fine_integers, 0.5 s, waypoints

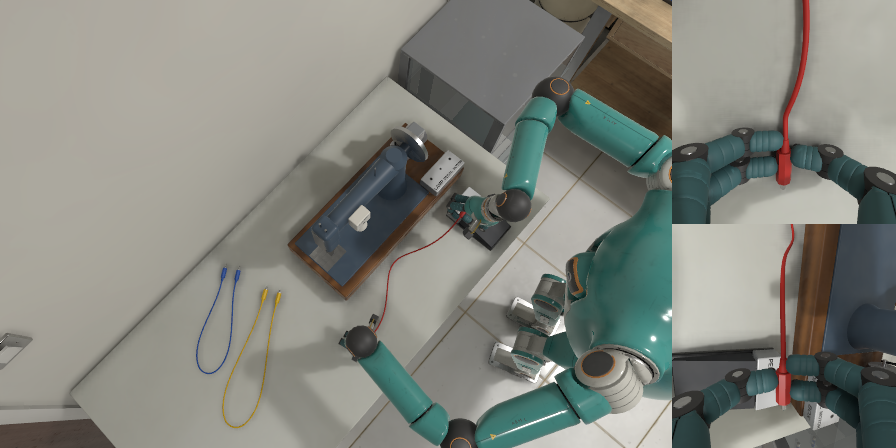R 460 -23 946, 40 -5 -91, 91 -12 40, 6, tips 0 -13 128, 12 9 130, -12 11 130. L 541 383 798, 0 -1 -100, -100 3 0, 6, tips 0 13 128, 12 -9 130, -12 -12 129. Base. Camera 472 492 2295, 19 -25 -95, -89 -45 -6
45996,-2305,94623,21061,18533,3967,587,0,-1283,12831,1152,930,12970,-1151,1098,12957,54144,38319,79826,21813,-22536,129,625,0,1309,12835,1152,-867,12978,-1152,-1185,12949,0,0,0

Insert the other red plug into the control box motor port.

46010,-2280,94600,21061,18533,3965,0,0,-502,12408,1151,348,12685,-1152,475,12659,54100,38317,80796,21803,-22521,83,0,0,496,12400,1151,-144,12622,-1151,-652,12709,14,17,0
